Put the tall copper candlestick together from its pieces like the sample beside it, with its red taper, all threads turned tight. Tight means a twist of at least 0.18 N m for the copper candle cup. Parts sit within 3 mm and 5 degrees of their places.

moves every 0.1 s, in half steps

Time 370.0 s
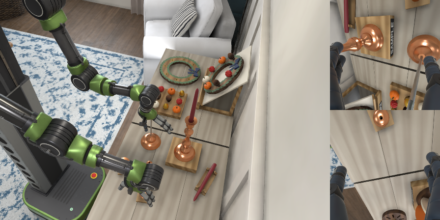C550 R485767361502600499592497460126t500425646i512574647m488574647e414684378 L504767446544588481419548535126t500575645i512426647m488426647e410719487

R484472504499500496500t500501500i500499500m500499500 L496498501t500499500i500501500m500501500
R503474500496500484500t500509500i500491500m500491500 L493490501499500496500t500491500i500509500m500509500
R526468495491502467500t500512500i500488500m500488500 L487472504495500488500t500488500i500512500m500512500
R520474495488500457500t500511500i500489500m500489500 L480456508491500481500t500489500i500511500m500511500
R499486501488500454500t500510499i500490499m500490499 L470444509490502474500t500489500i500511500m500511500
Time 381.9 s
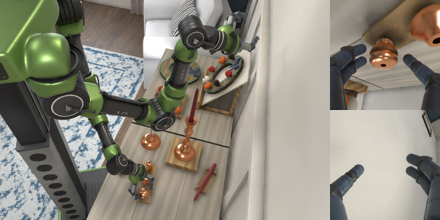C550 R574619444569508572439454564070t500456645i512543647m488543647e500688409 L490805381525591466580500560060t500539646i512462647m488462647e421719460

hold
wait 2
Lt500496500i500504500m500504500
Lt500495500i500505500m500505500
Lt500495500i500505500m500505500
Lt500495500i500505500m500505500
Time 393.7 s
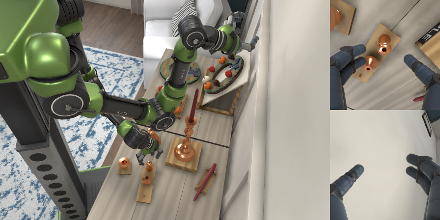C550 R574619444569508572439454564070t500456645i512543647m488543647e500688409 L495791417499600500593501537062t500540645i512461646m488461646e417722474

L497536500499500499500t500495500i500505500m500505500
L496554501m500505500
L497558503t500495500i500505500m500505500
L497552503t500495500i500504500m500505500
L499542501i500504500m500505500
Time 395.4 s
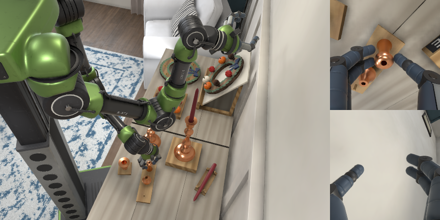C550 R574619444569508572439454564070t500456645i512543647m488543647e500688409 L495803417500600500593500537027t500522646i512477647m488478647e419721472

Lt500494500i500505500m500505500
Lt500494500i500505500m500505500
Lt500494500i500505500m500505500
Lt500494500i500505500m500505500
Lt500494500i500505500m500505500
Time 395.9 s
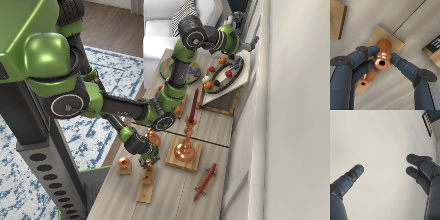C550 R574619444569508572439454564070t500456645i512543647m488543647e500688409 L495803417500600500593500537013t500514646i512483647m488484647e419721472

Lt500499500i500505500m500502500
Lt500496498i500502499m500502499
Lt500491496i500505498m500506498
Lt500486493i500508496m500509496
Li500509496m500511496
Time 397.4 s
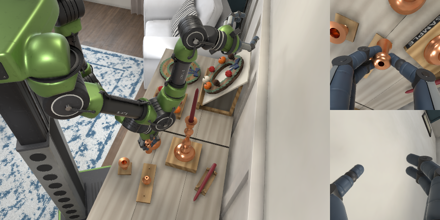C550 R574619444569508572439454564070t500456645i512543647m488543647e500688409 L494774430501600500593500536007t500511645i512486646m488486646e410723483

L492378594
L498374589
L504376586503500500500
L506388589503498500500
L507408594
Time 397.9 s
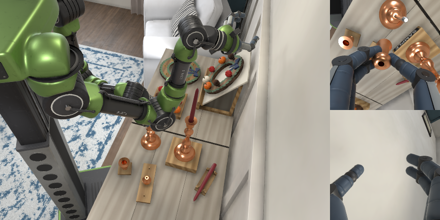C550 R574619444569508572439454564070t500456645i512543647m488543647e500688409 L494750448501600499593500536007t500511645i512486646m488486646e405723487

L506440592
L505470582503498500500
L500490557
hold
hold
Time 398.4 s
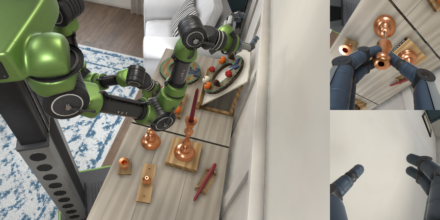C550 R574619444569508572439454564070t500456645i512543647m488543647e500688409 L495742462500600500593500537007t500511645i512486646m488486646e404723487

L498502504
hold
hold
Lt500489496i500509497
hold
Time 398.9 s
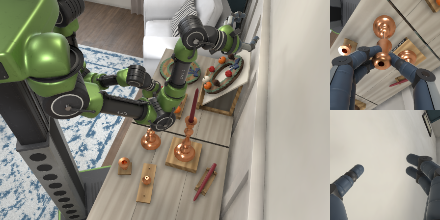C550 R574619444569508572439454564070t500456645i512543647m488543647e500688409 L496742462501600500593499537007t500511645i512486646m488487646e404723487

L497508503496500501500
L501518504491500505500
L503528506488500508500
L501532504
L498536504
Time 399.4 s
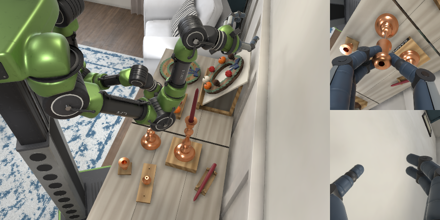C550 R574619444569508572439454564070t500456645i512543647m488543647e500688409 L496746462497600495593504537007t500511645i512486646m488487646e404723487

L497538503
L497554503
L496576501
L496600501
L496614501
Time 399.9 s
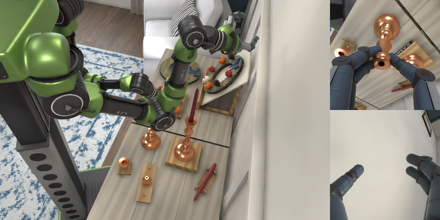C550 R574619444569508572439454564070t500456645i512543647m488543647e500688409 L496759462497600495593505537007t500511645i512486646m488487646e400723488

L497614503
L497606503
L496586501
L496564501m500512495
L496540501
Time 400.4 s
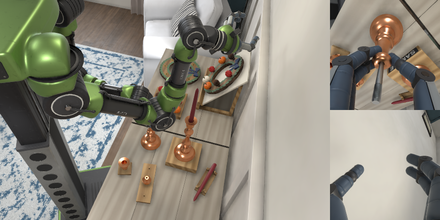C550 R574619444569508572439454564070t500456645i512543647m488543647e500688409 L496777462497600495593505537007t500511645i512486646m488487646e397723489

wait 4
L497504503t500494498i500505498m500506498
Lt500500501i500501500m500501500
Lt500502500i500498500m500498500
Lt500503500i500497500m500497500
Lt500503499i500496500m500496500
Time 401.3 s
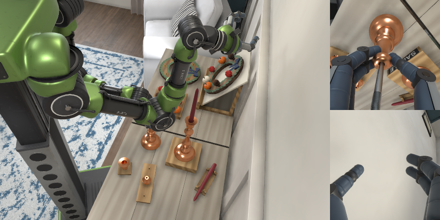C550 R574619444569508572439454564070t500456645i512543647m488543647e500688409 L496778462497600495593505537010t500513646i512485646m488485646e397723489

Lt500510499i500492500m500492500
Lt500517500i500484500m500484500
Lt500522500i500479500m500480500
Li500485500m500485500
hold
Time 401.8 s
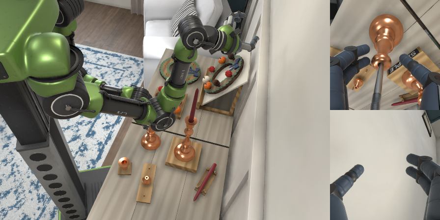C550 R574619444569508572439454564070t500456645i512543647m488543647e500688409 L496778462497600495593505537052t500535645i512465646m488466647e397723489

hold
hold
L502498490
L508492471
L516484450
L523476433500502500500
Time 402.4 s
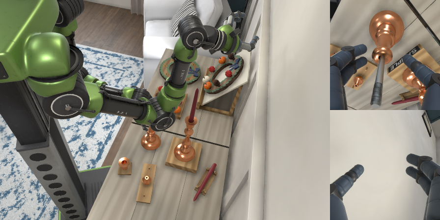C550 R574619444569508572439454564070t500456645i512543647m488543647e500688409 L498777459497600495593505537058t500538645i512463646m488463647e400723488

L519472417496506498500
L511472400493510495500
L498486385488512492500
L485508378481514491500
L478534376475516490500
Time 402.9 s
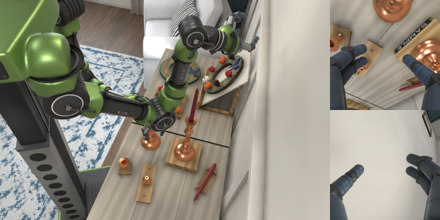C550 R574619444569508572439454564070t500456645i512543647m488543647e500688409 L500773439500600491595503531058t500538645i512463646m488463647e407723485

L475554379472516490500
L474570386472516490500
L473578389471516492500
L473580391469516490500
L472582393468516492500
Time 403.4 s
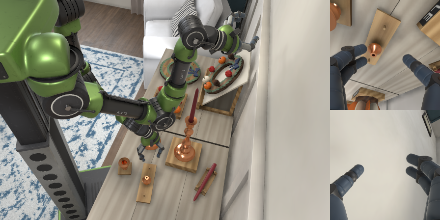C550 R574619444569508572439454564070t500456645i512543647m488543647e500688409 L496786415504596473598502520058t500538645i512463646m488463647e408723484

L474574404471516492500
L479564421475514493500
L485546446482510495500
hold
hold
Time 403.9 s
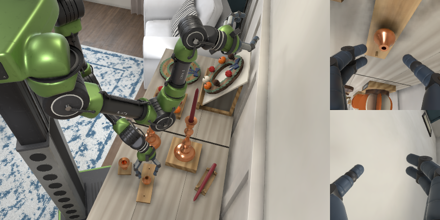C550 R574619444569508572439454564070t500456645i512543647m488543647e500688409 L493797400504591458599500512058t500538645i512463646m488463647e411723481

L496504498
hold
L496502501
hold
L496510501
L497528500
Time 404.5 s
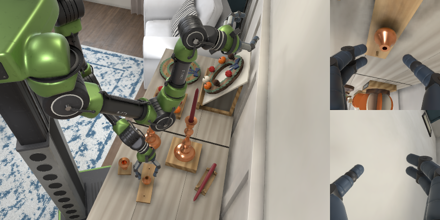C550 R574619444569508572439454564070t500456645i512543647m488543647e500688409 L493798400505590458599500511058t500538645i512463646m488463647e411723481

L497546500501500499500
L497558500
L496558501
L496550501
L496534501
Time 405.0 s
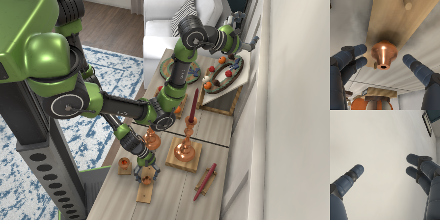C550 R574619444569508572439454564070t500456645i512543647m488543647e500688409 L493808399505591458599500511058t500538645i512463646m488463647e414723479

hold
L497508503
hold
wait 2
Rt500501500 Lt500496500i500504500m500504500
Lt500495500i500505500m500505500
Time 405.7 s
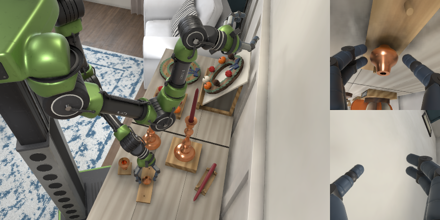C550 R574619444569508572439454564070t500456645i512543647m488543647e500688409 L493810399505591458599500511055t500537645i512464646m488464647e414723478

Lm500505500
Lt500495500i500505500m500505500
Lt500495500i500505500m500505500
Lt500495500i500505500m500505500
Lt500495500i500505500m500505500
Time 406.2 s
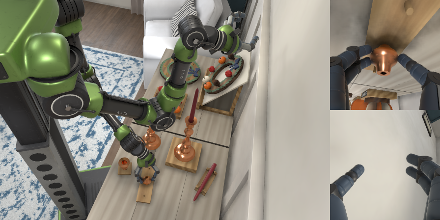C550 R574619444569508572439454564069t500456645i512543647m488543647e500688409 L493810399505591458599500511041t500530645i512471646m488471647e414723478

Lt500495500i500505500m500505500
Lt500501500i500505500m500501500
Lt500498500i500501500m500502500
L496502501t500493498i500504499m500506498
Lt500487496i500506498m500509497
L496498501t500490497m500507498
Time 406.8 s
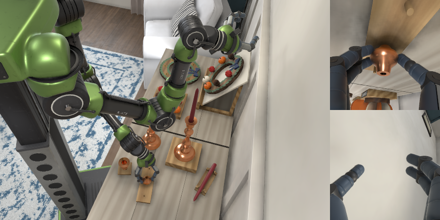C550 R574619444569508572439454564069t500456645i512543647m488543647e500688409 L493810399505591458599500511036t500527645i512474646m488473646e414723478

L496478501m500508499
L497454503i500507498m500509498
L498428507500498500500t500491498
R491502505 L498412518500496500500
R477520510496500501500 L500400541500494500500t500489497i500508498m500510497
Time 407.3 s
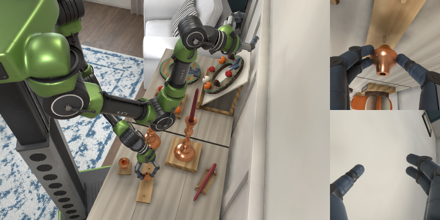C550 R574619444569508572439454564069t500456645i512543647m488543647e500688409 L493799401506591458599500513036t500527645i512474646m488473647e411723481

R460542518489498502500 L500396565500492500500t500488497i500509498m500511497
R437568526480496505500 L502396585500490500500
R418586532474494507500 L505398596500488500500m500511497
R405598536471494507500 L504400602500488500500
R401602537470494509500 L503402603500488500500
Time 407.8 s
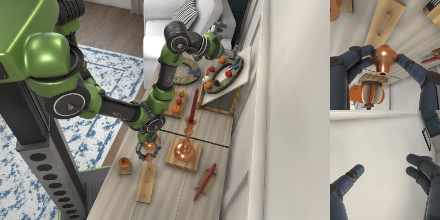C550 R561633449567520571439461569069t500456645i512543647m488543647e491696412 L494778418508591459598500520036t500527645i512474646m488473646e401723490

R399604535470494509500 L501404605500488500500
R401606534468492510500 L501404605500488500500
R402606533468492510500 L500406606500488500500
R401608531467492511500 L501406608500488500500
R403610527468492513500 L500412612500488500500
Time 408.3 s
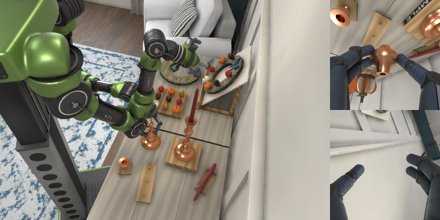C550 R542655455562539568438471573069t500456645i512543647m488543647e473707413 L495759438512590459596500528036t500527645i512474646m488473646e391722493

R403610524467492514500 L498420613500488500500
R406614519467490514500 L497438609500488500500
R410616512466490513500 L497458603500488500500
R415620502466490513500 L498480589501490501500
R420622492464490511500 L498494572503492500500
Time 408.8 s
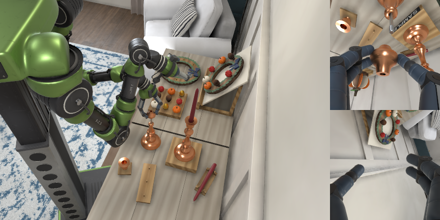C550 R525678457553559561435482574069t500456645i512543647m488543647e456716407 L495748458515590460594500535036t500527645i512474646m488473646e385721489

R424624480466490513500 L498502548
R432624470466490513500
R435624462467490511500 L497502511500498500500
R438624456467490511500 L497502506
R438626454470490511500
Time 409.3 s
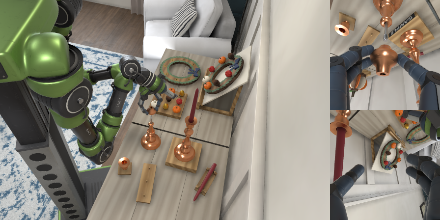C550 R512702449544575548431494572069t500456645i512543647m488543647e441722391 L495749462515591461593500537036t500527645i512474646m488473646e384721488

R438624451470488511500 L497502503
R437624452470488511500
R434622452468488513500
R432624456468488513500
R430624459470488511500
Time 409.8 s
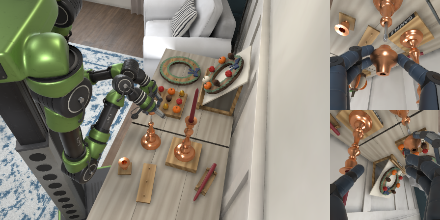C550 R500727439535587535426503567069t500456645i512543647m488543647e429723371 L495749462515591461593500537036t500527645i512474646m488473646e385721488

R429626465470488511500
R428626472471488510500
R427628480471488510500
R427628488471488510500
R426630500471490510500
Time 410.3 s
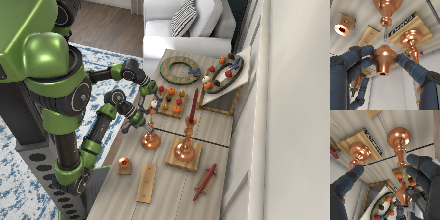C550 R488749434527594521421509560069t500456645i512543647m488543647e425721358 L495749462515591461593500537036t500527645i512474646m488473646e385721488

R426628508471490510500
R426630514473490509500
R424628518473490509500
R424628521474490507500
R425622522474492507500
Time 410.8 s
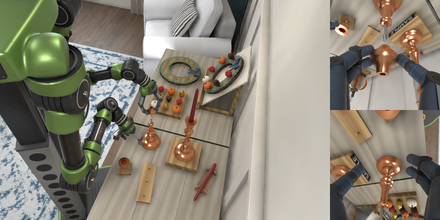C550 R472777436521598503416516552069t500456645i512543647m488543647e430721360 L495749462515591461593500537036t500527645i512474646m488473646e385721488

R436606519477492508500
R450584516481494506500
R468552510
hold
R491510502
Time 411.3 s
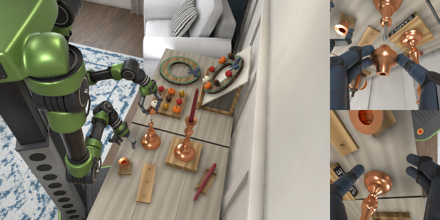C550 R465790438518598494414519547069t500456645i512543647m488543647e432723367 L495749462515591461593500537036t500527645i512474646m488473646e385721488

hold
hold
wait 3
R498502504 L496502504
R498504504
hold
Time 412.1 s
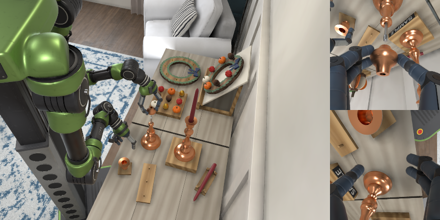C550 R464791438517598494414518547069t500456645i512543647m488543647e432723367 L495749462515591461593500537036t500527645i512474646m488473646e384721488

hold
hold
L497514506494500500500
L497528506489500500500
L496536504489500500500
L496538504492500500500
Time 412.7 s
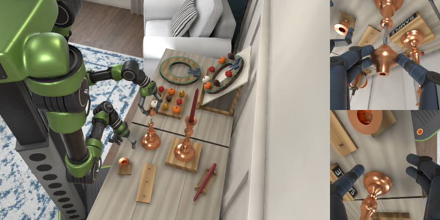C550 R464791438517598494414518547069t500456645i512543647m488543647e432723367 L495752463515589457593502537036t500527645i512474646m488473646e383720487

L496544504
L497554503
L497570503
L497578503
L496570504
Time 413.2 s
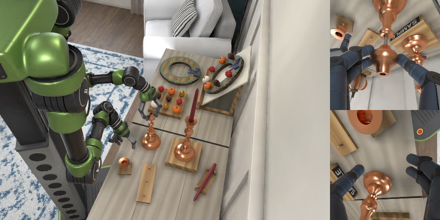C550 R464791438517598494414518547069t500456645i512543647m488543647e432723367 L495762463515588456593503537036t500527645i512474646m488473646e382720487

L496552504
L496530504
L497516503
hold
hold
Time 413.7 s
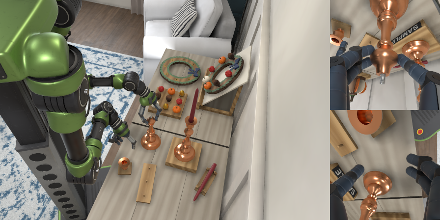C550 R464791438518598494414518547069t500456645i512543647m488543647e432723367 L495769463515588456593502537035t500527645i512475646m488473646e381720487

hold
Lt500494499i500504499m500506499
Lt500501500i500499500m500501500
Lt500502500i500498500m500499500
Lt500503500i500497500m500497500
Lt500503500i500496500m500496500
Lt500507500i500491500m500492500
Lt500509500i500490500m500491500
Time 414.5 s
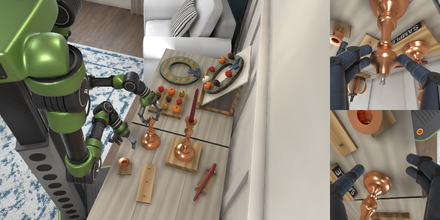C550 R464791438517598494414518547069t500456645i512543647m488543647e432723367 L495769463515588456593502537045t500532645i512470646m488468647e381720487

Lt500508501
Li500495501
Li500497500
Lt500501500
hold
R496500490500502503500 L492498512
R496498466504508507500 L485492531
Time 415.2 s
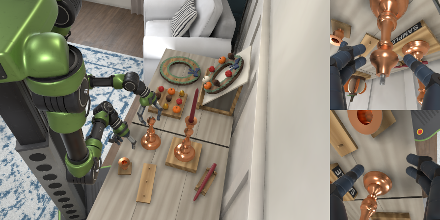C550 R464791438517598494414518547069t500456645i512543647m488543647e432723367 L495769463515588456593502537061t500540646i512461646m488461647e381720487

R494494435506514516500 L477488551
R493492406510522523500 L473486568499496499500
R490492398512524525500 L480498578497492500500
R490496409510522520500 L492520586496486501500
R491498435508516514500 L513546588493480501500
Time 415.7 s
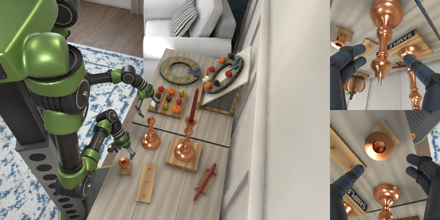C550 R463789422504600499419504559069t500456645i512543647m488543647e428719352 L492768475517588455592503540061t500540646i512461646m488461647e378719481

R494500464 L538568585490476501500
R496502487 L557582570486474499500
L572588548483474496500
R496502501 L571582530482476495500
L560568515485480495500
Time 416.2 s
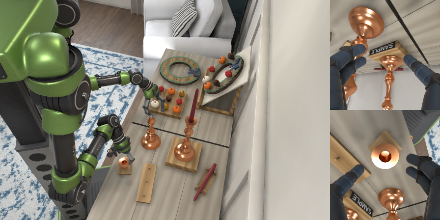C550 R463789417500600500421500562069t500456645i512543647m488543647e425718348 L503782487525583450584507554061t500540646i512461646m488461647e390722480

L541546509489486497500
L522526504
hold
hold
hold
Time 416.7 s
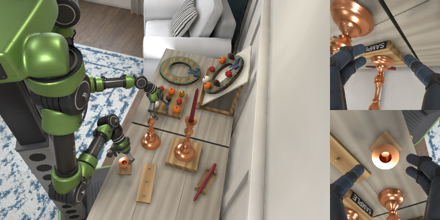C550 R463789417500600500421500562069t500456645i512543647m488543647e425718348 L509788487529580448581509559061t500540646i512461646m488461647e395723482

hold
R497528503
R499554501
R499578501
R497586503
R497578503
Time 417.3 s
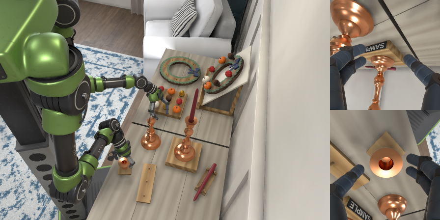C550 R463797417500600500421500562069t500456645i512543647m488543647e425719350 L509788487529580448581509559061t500540646i512461646m488461647e395723482

R496564504
R496542501
hold
hold
hold
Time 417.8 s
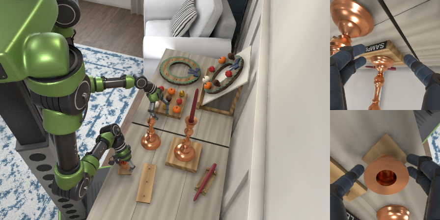C550 R463807417500600500421500562069t500456645i512543647m488543647e426719352 L509788487529580448581509559061t500540646i512461646m488461647e395723482

hold
Rt500504500i500496500m500496500
Rt500505500i500495500m500495500
Rt500505500
Rt500505500i500495500m500495500
Rt500505500i500495500m500495500
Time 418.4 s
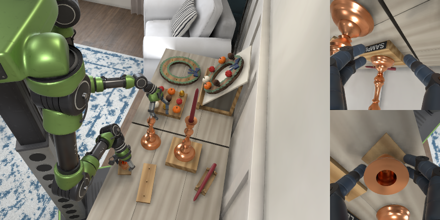C550 R463807417500600500421500562058t500463645i512537647m488537647e426719352 L509788487529580448581509559061t500540646i512461646m488461647e395723482

Rt500505500i500495500m500495500
Rt500505500i500495500m500495500
Rt500505500i500495500m500495500
Rt500505500i500495500m500495500
Rt500505500i500494500m500494500
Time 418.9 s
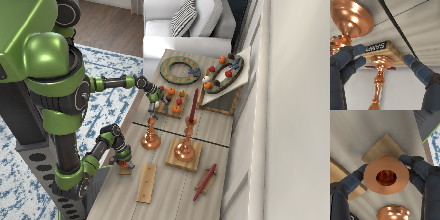C550 R463807417500600500421500562045t500469645i512531647m488531647e426719352 L509788487529580448581509559061t500540646i512461646m488461647e395723482

Rt500505500i500494500m500494500
Rt500505500i500494500m500494500
Rt500505500i500494500m500494500
Rt500499500i500494500m500498500
Rt500507498i500495498m500495498
Rt500514495i500490496m500489496
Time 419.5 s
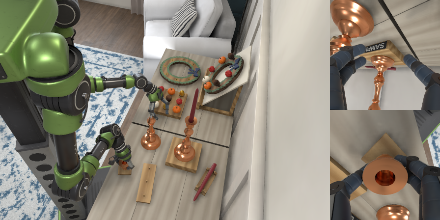C550 R463807417500600500421500562034t500473646i512524647m488524647e426719352 L509788487529580448581509559061t500540646i512461646m488461647e395723482

R497498503t500521492i500486495m500485495 L493504504
R497478503 L473508503504500502500
R497456503t500519494 L446516503507498502500
R497436506499492501500t500518494i500485495 L415530497511498503500
R500424508499482501500 L397544486510498502500
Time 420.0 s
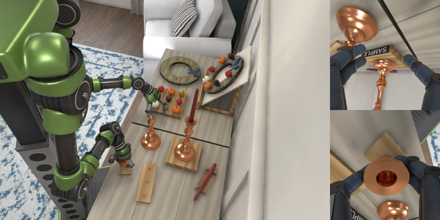C550 R463802417500600500421500561031t500476644i512523646m488523646e426719351 L503790487529582450580508559061t500540646i512461646m488461647e390722480

R508420517497468500500 L397554462500498500500
R516420529500460500500 L412558443489498497500
R525422542500454500500 L438552435483498496500
R532422549500452500500 L463542442482500495500
R535422555500450500500 L482526462
